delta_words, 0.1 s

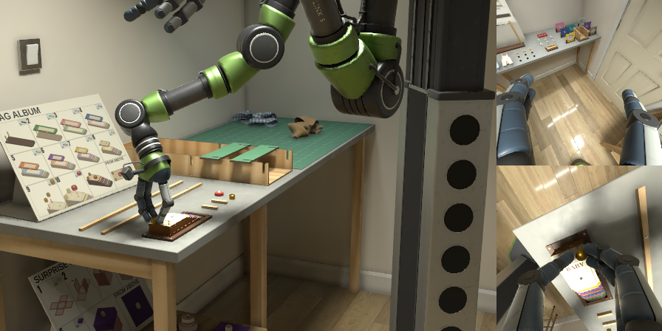R -220 497 1541, 0 100 0, -74 0 68, 16, tips 0 -17 145, 12 15 146, -12 17 147. L -141 24 1007, -73 57 -38, -47 -1 88, 126, tips 0 75 145, 12 -74 147, -12 -74 147. Base. Camera 547, 0 24 97, 100 0 0

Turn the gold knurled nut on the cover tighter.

R up 2 ccw 1 open 1t500500500i500500500m500501500 L right 0 B500500500
